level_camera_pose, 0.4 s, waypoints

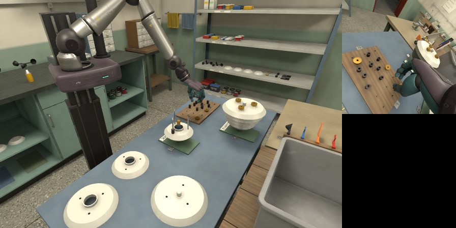R 122 479 944, 0 100 0, 97 0 -22, 19, tips 15 30 125, 23 64 125, 6 64 125, -10 40 66, -22 39 59. Base. Camera 577, -1 51 86, 100 3 0
R530620486500600500597500478019t500500500i500500500m500500500r500500500l500500500 B500500500

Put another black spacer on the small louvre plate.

R534631494500600501599500485019l501500500
